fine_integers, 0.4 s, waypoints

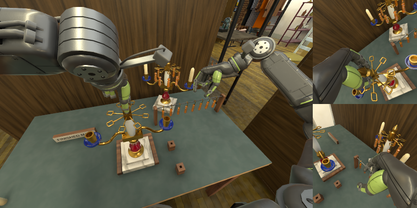R 440 -305 280, -25 43 -87, 87 50 0, 20, tips 15 22 125, 15 71 126, 7 44 74, -10 40 66, -22 39 60. L 384 -2 328, 0 0 -100, -100 0 0, 19, tips 16 -28 125, 24 -61 126, 6 -63 126, -10 -43 56, -22 -42 51. Base. Head -15 42. Camera 103 -24 571, 72 -19 -67, -26 -97 0
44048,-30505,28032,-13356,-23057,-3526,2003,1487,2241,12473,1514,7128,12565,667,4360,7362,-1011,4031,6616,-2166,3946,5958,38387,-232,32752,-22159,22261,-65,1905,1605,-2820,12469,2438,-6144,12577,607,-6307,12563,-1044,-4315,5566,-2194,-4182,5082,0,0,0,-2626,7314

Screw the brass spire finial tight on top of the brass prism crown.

44039,-30493,28041,-13356,-23058,-3527,1993,1495,2191,12485,1503,7101,12564,664,4368,7381,-1011,4030,6623,-2175,3960,5904,38443,-209,31810,-22213,22241,-11,428,1642,-4410,12061,2289,-5401,12356,569,-5445,12197,-1020,-4280,5585,-2134,-4136,5166,-9,0,-1,-2618,7314
